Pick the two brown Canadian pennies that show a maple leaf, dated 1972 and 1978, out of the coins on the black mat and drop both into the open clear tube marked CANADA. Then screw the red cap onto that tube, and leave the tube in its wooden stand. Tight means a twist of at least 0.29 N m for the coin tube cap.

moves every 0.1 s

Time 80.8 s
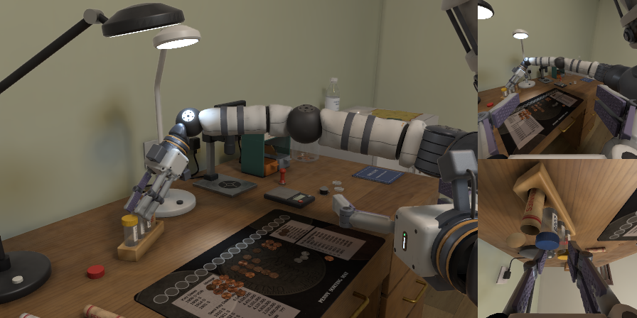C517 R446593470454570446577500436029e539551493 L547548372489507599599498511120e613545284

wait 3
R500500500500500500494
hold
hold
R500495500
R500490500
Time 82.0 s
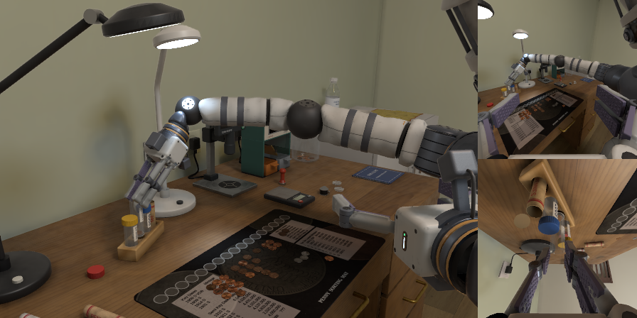C517 R446586470454570446577500436025e539548492 L547548372489507599599498511120e613545284

R500493500
hold
hold
hold
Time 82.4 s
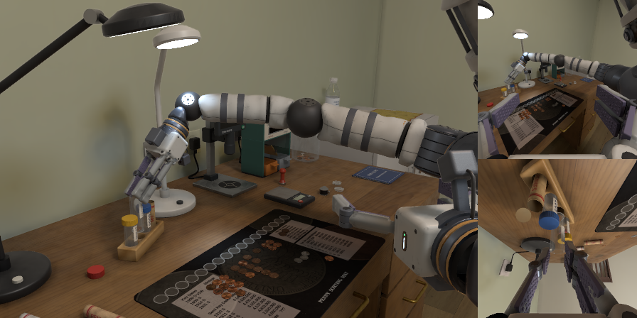C517 R446583469454570446577500436025e539547491 L547548372489507599599498511120e613545284

R506499498
R514498497e517493530
R524497494e525493539
R531498490500499500500
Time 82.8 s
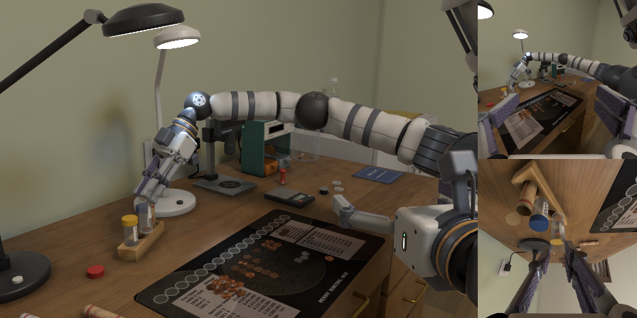C517 R453582468454570446576501435025e545545501 L547548372489507599599498511120e613545284

R537499480500493499500
R539502471500488499500
R539503466500485499500
R540502464500484499500
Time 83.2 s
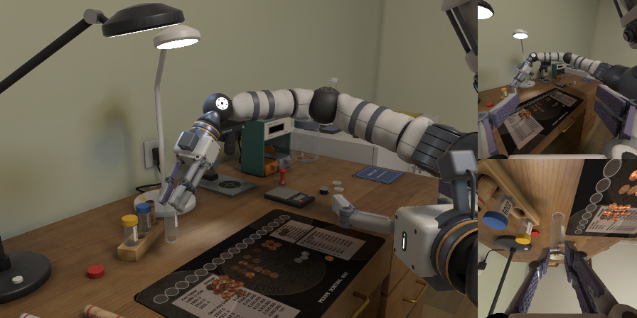C517 R469583456462571440585501448025e554544511 L547548372489507599599498511120e613545284

R541503463500483499500
R540503463499483499500
R539503463499483499500
R540503463500483499500
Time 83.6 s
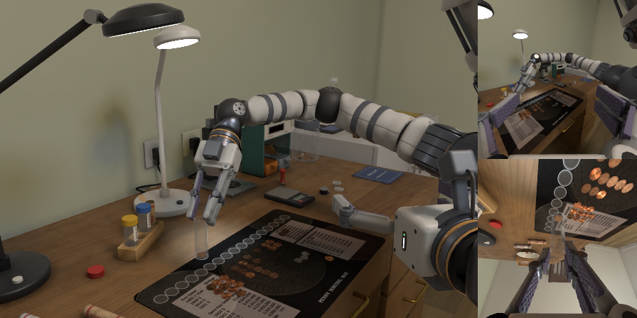C517 R483584442475571434594501466025e556544514 L547548372489507599599498511120e613545284

R540503463500483499500
R539503464500484499500
R539503464500484499500
R539503464500484499500
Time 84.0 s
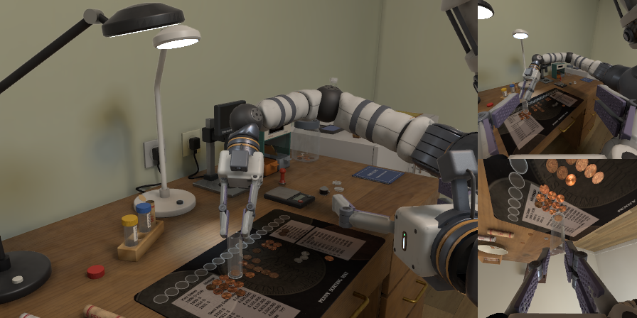C517 R499585428491571430599501487025e555543513 L547548372489507599599498511120e613545284

R536506467499485499500
R529509472499487500500
R518515483500492500500
R508519493
